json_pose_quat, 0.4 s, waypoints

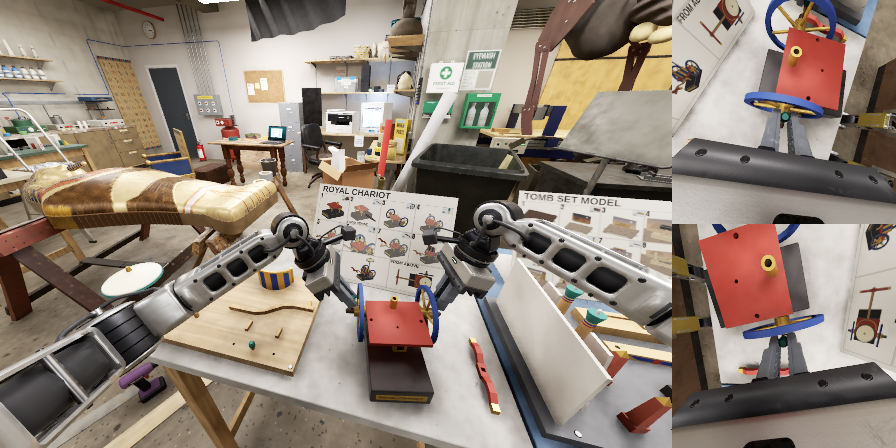R 508 -132 110, -6 26 -96, 99 17 -1, 11. L 479 57 108, 7 -57 -82, -99 -16 2, 11. Base. Camera 129 18 490, 86 17 -49, 20 -98 0
{"right": {"position": [0.508, -0.132, 0.110], "rotation": [0.108, -0.640, -0.756, -0.082], "gripper": 0.011}, "left": {"position": [0.479, 0.057, 0.108], "rotation": [0.201, 0.730, -0.615, 0.221], "gripper": 0.011}, "base": [0.000, 0.000, 0.000]}

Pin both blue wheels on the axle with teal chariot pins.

{"right": {"position": [0.508, -0.132, 0.101], "gripper": 0.000}, "left": {"position": [0.478, 0.057, 0.097], "gripper": 0.000}}
